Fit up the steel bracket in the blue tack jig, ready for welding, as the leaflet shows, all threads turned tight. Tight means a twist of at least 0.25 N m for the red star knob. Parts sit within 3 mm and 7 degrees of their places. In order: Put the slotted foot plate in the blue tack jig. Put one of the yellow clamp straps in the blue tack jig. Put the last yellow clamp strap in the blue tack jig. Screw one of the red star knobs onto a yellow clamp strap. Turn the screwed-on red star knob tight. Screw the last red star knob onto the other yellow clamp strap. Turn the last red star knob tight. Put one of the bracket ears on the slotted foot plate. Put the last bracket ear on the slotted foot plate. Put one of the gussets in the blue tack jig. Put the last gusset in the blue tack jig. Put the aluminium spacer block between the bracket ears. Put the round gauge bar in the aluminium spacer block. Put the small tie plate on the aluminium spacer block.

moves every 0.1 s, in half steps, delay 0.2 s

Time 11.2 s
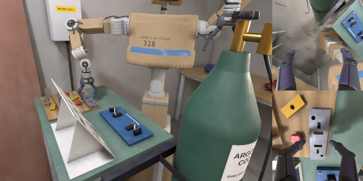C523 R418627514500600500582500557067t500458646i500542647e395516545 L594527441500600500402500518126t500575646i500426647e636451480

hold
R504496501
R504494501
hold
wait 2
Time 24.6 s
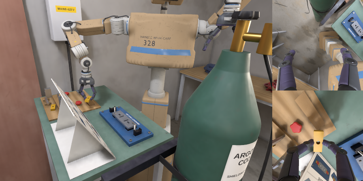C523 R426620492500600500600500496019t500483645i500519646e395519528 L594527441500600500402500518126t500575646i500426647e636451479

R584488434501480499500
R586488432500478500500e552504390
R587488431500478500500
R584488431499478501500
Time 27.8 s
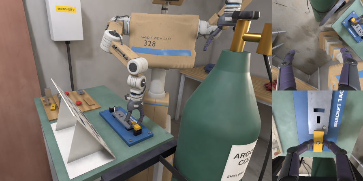C523 R499625431500600501582500557019t500483645i500519646e467526463 L594527441500600500402500518126t500575646i500426647e637451480

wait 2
Rt500521490i500467483
Rt500508497i500488496
Rt500499500i500501500
R497494503t500497500i500503500
R497484503t500496500i500504500
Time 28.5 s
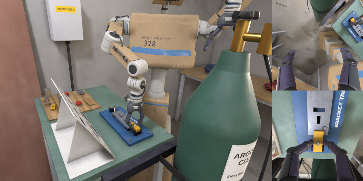C523 R499626431500600501582500557021t500482646i500520646e467528463 L594527441500600500402500518126t500575646i500426647e637451480

R496470504t500493500i500506500
R481456515500494500500
R463448528500488500500t500494500i500505500
R436460544501480499500t500484500i500515500
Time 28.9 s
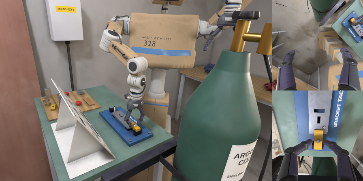C523 R499622431500600500582500558033t500476646i500525647e466526463 L594527441500600500402500518126t500575646i500426647e637451480

R414476559501474499500t500481500i500518500
R406486562500472500500t500485500i500515500e396476529
R404488564500472500500e405476534
R404488567503470500500
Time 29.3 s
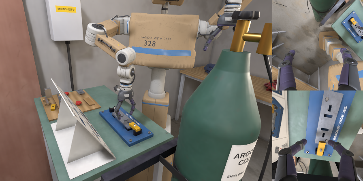C523 R484615441500600500572500570065t500458646i500540647e447520465 L594527441500600500402500518126t500575646i500426647e637451480

R406488565503470500500
R406488565501472501500
R407488564501472501500
R408488562503472500500
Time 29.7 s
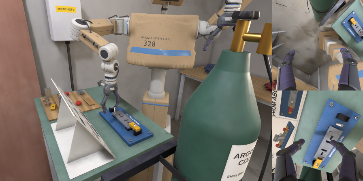C523 R464613454500600500555500584074t500454646i500545647e426515474 L594527441500600500402500518126t500575646i500426647e637451480

R410488561501472499500
R408486562500472500500e433484588
R407488564501472501500e443486592
R407488561501472501500e449496601
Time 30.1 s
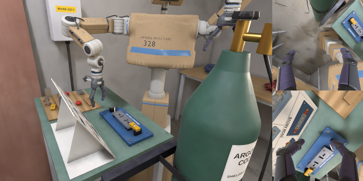C523 R444611467501600500536500593074t500454646i500545647e409512491 L594527441500600500402500518126t500575646i500426647e637451480

R407488555500470500500e458504606
R401486550500470500500e468504604
R398486544500470503500
R398486536500470503500
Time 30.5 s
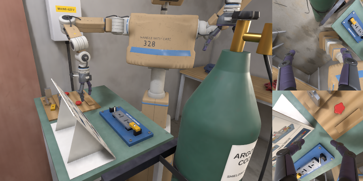C523 R423608479501600500515500599074t500454646i500545647e397511514 L594527441500600500402500518126t500575646i500426647e636452480

R396486529501470501500
R393486520501470501500
R393488514500470503500
R393496509499470501500
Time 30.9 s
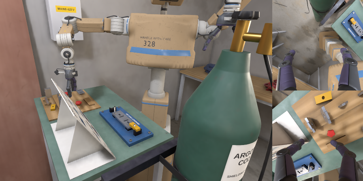C523 R400606486501600500493500600074t500454646i500545647e394512532 L594527441500600500402500518126t500575646i500426647e636452480

R398510506499472501500
R410538503500476503500
R424564502500480503500
R453578500499486504500
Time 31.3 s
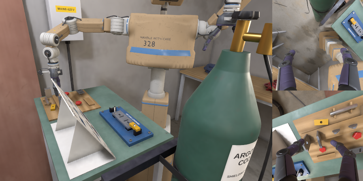C523 R377608488502600500473501596074t500454646i500545647e394512533 L594527441500600500402500518126t500575646i500426647e636452480

R480578501499492504500
R496560502
R503534500
R506516500
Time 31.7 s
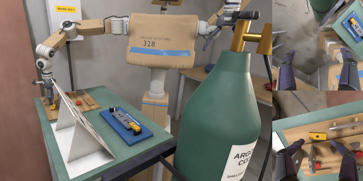C523 R367624488501600501465500593074t500454646i500545647e396518521 L594527441500600500402500518126t500575646i500426647e637452480

hold
hold
hold
R501506501
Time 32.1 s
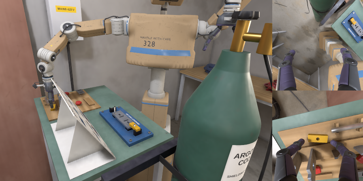C523 R368628488500600500464500593074t500454646i500545647e397521519 L594527441500600500402500518126t500575646i500426647e637452480

R503518503
R504522501
R504520501t500505500i500495500
R501512501
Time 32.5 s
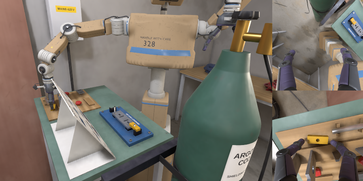C523 R368631488500600500465500593074t500454646i500545647e397522518 L594527441500600500402500518126t500575646i500426647e636452480

R501504501t500505500i500495500
Rt500505500i500495500
R504498501t500505500i500499500
Rt500501500
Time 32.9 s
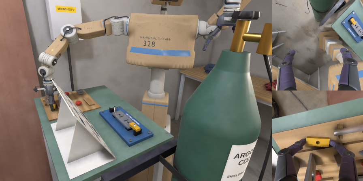C523 R368634488500600500464500593065t500459646i500541647e398525517 L594527441500600500402500518126t500575646i500426647e636452480

R501498501t500511498i500482497
Rt500522495i500464491
R503494503t500531491i500453483
R503484503
R503470503t500533490i500454483
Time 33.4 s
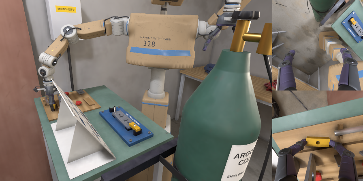C523 R368634488500600500464500593060t500462646i500539646e398525516 L594527441500600500402500518126t500575646i500426647e636452480

R503446500
R504420501
R516406501
R531398499500498500500
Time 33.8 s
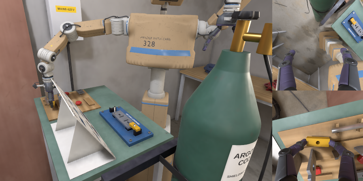C523 R368626488500600500464500593059t500463646i500538646e397521520 L594527441500600500402500518126t500575646i500426647e636452480

R556410495500496500500
R578434493501494499500
R595462490501494499500
R606484487501494499500
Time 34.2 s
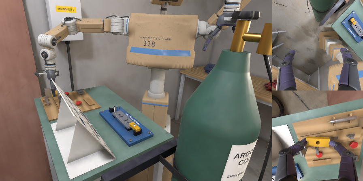C523 R376607487499600499463501593059t500463646i500538646e394513531 L594527442500600500402500518126t500575646i500426647e636452480

R610500488501492499500
R613506488501492499500
R611508490501492499500
R611508490501492499500
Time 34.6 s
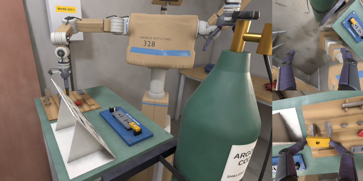C523 R398605484499600499458500591059t500463646i500538646e394512533 L594527441500600500402500518126t500575646i500426647e636452480

R610508488500492497500
R610508488500492497500
R610508488500492497500
R607508488500492497500
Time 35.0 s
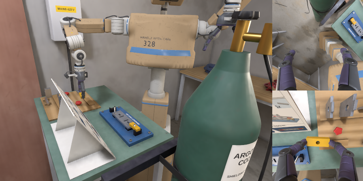C523 R421608481499600500452500588059t500463646i500538646e395513523 L594527441500600500402500518126t500575646i500426647e636452480

R611508490501492499500e544512395
R610508488500492500500e556512391
R610508488500494500500e563514395
R607510488499494499500e574520404
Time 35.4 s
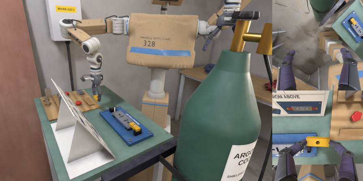C523 R444610479499600500447499585059t500463646i500538646e402515503 L594527441500600500402500518126t500575646i500426647e636451480

R590518492499494499500e571526424
R571526495501494499500e559528446
R540528499
R514524500
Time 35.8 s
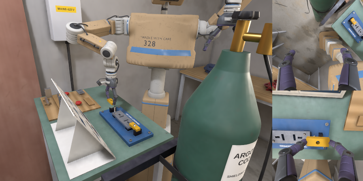C523 R465614476499600500444500583059t500463646i500538646e417520482 L594527441500600500402500518126t500575646i500426647e636451480

R501512501499500499500
hold
hold
hold
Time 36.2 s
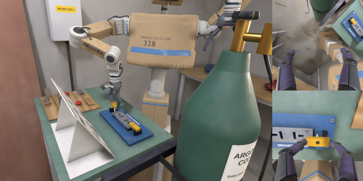C523 R469619476500600500443500582059t500463646i500538646e422524479 L594527441500600500402500518126t500575646i500426647e637451480

hold
hold
R499498501
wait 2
R500496503
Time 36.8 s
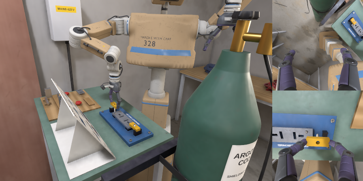C523 R468619475500600500443500582059t500463646i500538646e422524479 L594527441500600500402500518126t500575646i500426647e637451480

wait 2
R501498501499500501500
R503498500
R501500501499500501500
R500500500
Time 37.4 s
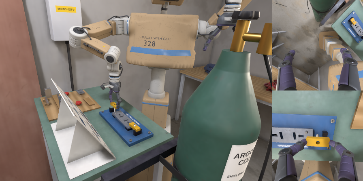C523 R468619475500600500443500582059t500463646i500538646e422525479 L594527441500600500402500518126t500575646i500426647e637451480

R499506501
R500512503
R500516503
R500518503
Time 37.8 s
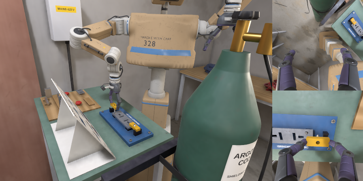C523 R468621475499600499443500582059t500463646i500538646e422525479 L594527441500600500402500518126t500575646i500426647e637451480

R500516503
R500514503
hold
hold
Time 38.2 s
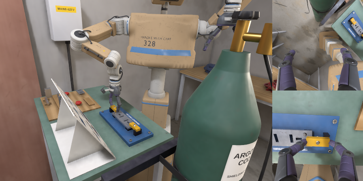C523 R468625475499600499443500582059t500463646i500538646e423529479 L594527441500600500402500518126t500575646i500426647e637451480

hold
Rt500525493i500464489
Rt500509499i500487499
Rt500499500i500501500
R501492501t500497500i500503500
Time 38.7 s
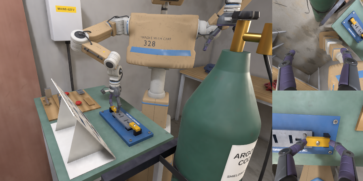C523 R468626475499600499443500582059t500463646i500538646e423529480 L594527441500600500402500518126t500575646i500426647e637451480

R500484503t500495500i500504500
R497474503t500492500i500507500
R483460509500496500500t500494500i500505500
R464452518500492500500t500507500i500493500
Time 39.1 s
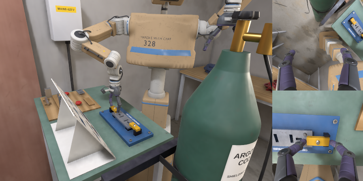C523 R468624475499600499443500582066t500459646i500542647e423528479 L594527441500600500402500518126t500575646i500426647e637451480

R436468530500488500500t500512500i500488500
R413492539500484500500t500512500i500488500
R402502545501480499500t500503500i500495500
R402504545501480499500t500513498i500481496
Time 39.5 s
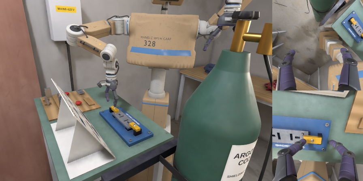C523 R461617478499600499438500579061t500461646i500539647e415522485 L594527441500600500402500518126t500575646i500426647e637451480

R404502544500480500500t500505499i500492498
R404502544501480501500t500514497i500481495
R401502544501480501500t500495501i500507502
R402502545500480500500
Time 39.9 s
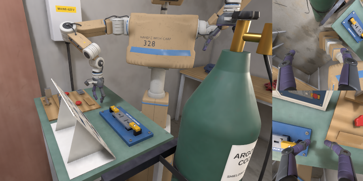C523 R440618488500600499428501569034t500473645i500524645e399520510 L594527441500600500402500518126t500575646i500426647e637451480

R404502544499480501500
R405504542499480501500
R420514535500482500500
R437522529501486501500
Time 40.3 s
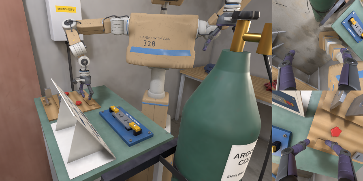C523 R418619497500600500418501558044t500469646i500529646e395516534 L594527441500600500402500518126t500575646i500426647e636451480

R465526517500492503500
R489522506499496501500
R500512503
hold
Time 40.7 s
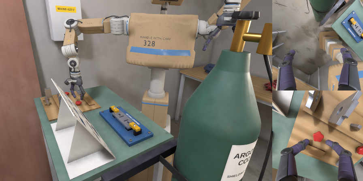C523 R404624503500600500413500549046t500468646i500531647e395516541 L594527441500600500402500518126t500575646i500426647e636451479

hold
hold
hold
hold
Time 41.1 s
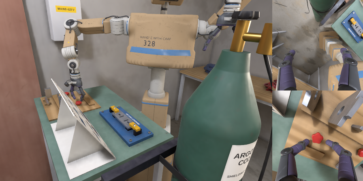C523 R404625503500600500413500549046t500468646i500531647e395516540 L594527441500600500402500518126t500575646i500426647e636451480

R504496501
hold
R503498500
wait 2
R503508503
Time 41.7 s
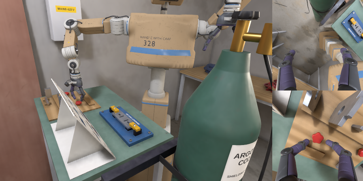C523 R404625503500600500413500549046t500468646i500531647e395516540 L594527441500600500402500518126t500575646i500426647e636451480

R504520501
R503526500
R501524501499502501500t500504500i500495500
R501514501
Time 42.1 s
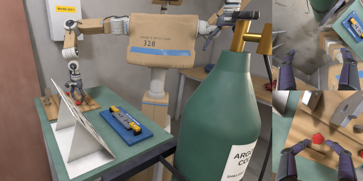C523 R404628503500600500413500549046t500468646i500531647e395517538 L594527441500600500402500518126t500575646i500426647e636451480

R503504503500500500500t500505500i500495500
Rt500504500i500495500
R501498501t500504500i500495500
R501498501t500504499i500493498
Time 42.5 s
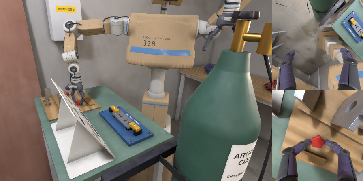C523 R404632503500600500413500549037t500472646i500527647e395518536 L594527441500600500402500518126t500575646i500426647e636451480

R501500501t500516495i500477491
R501498501t500526489i500463482
R501494501t500529487i500459479
R503484500t500529487i500459479
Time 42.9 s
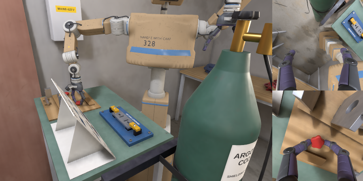C523 R404632503500600500413500549032t500475646i500524646e395519536 L594527441500600500402500518126t500575646i500426647e636451480

R507474498
R524462487500494500500
R543458472500486500500
R567466453500478500500
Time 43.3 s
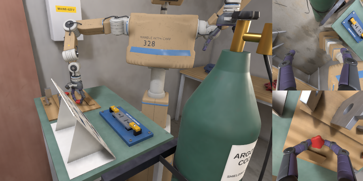C523 R405629502500600500413500549030t500476645i500523646e395518537 L594527441500600500402500518126t500575646i500426647e636451480

R582478442501474501500
R589484435501472501500e511510398
R589484435500472500500
R587484439500472500500
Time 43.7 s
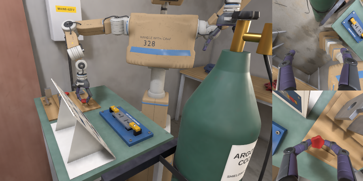C523 R419623491500600500406500534030t500476645i500523646e395518529 L594527441500600500402500518126t500575646i500426647e636451479

R589484441501472499500
R589484438500470500500
R586484438500472500500
R586484438499472499500
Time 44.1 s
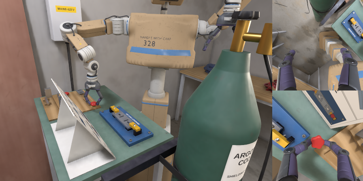C523 R438620477500600500401500512030t500476645i500523646e401520506 L594527441500600500402500518126t500575646i500426647e636451480

R586486438499472499500e568498413
R587484437500472500500e574490416
R587484437500472500500
R589484438499470499500
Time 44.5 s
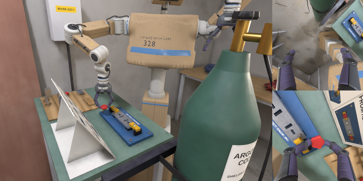C523 R456618463500600500400500491030t500476645i500523646e414521486 L594527441500600500402500518126t500575646i500426647e636451480

R585484439499472499500
R587484437499472499500
R585484439500472500500
R586484438499472501500
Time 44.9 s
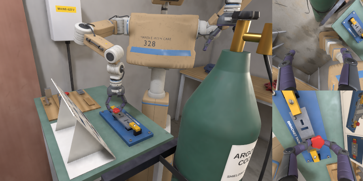C523 R475615449500600500404500470030t500476645i500523646e431520472 L594527441500600500402500518126t500575646i500426647e637451480

R585486439497472500500
R573498448499474499500
R558510459499480499500
R532520478497490500500
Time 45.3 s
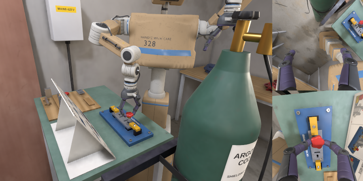C523 R494613436500600500413500451030t500476645i500523646e453518463 L594527441500600500402500518126t500575646i500426647e637451480

R511522491497496500500
R499514501
hold
hold
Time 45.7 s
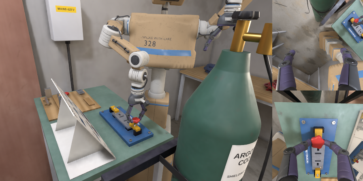C523 R500617431500600500417500445030t500476645i500523646e465521462 L594527441500600500402500518126t500575646i500426647e636451480

hold
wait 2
R496498504
R493498504
hold
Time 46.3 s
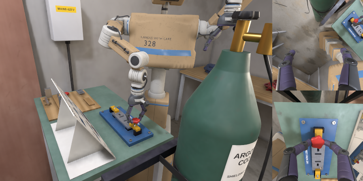C523 R500617431500600500417500445030t500476645i500523646e465521462 L594527441500600500402500518126t500575646i500426647e637451480

hold
hold
R497500503
R496504502
R496508502
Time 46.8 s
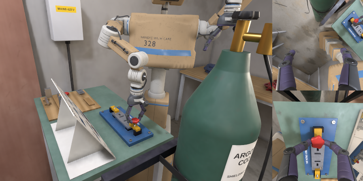C523 R500617431500600500417500445030t500476645i500523646e464521462 L594527441500600500402500518126t500575646i500426647e637451480

R497508503501508499500t500527488i500461481
R499504504501550499500t500525489i500464483
R499500504500594500500t500523491i500466485
R497498503500616500500t500522491i500468486
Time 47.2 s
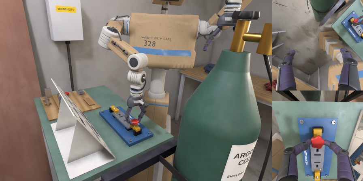C523 R499619431500600500415500447030t500476645i500523646e464522462 L594527441500600500402500518126t500575646i500426647e637451480

R499498504500620500500t500521492i500469487
R499498504500620500500
R499498504500620500500i500470488e499514504
R499498504500622500500t500520493e503502500
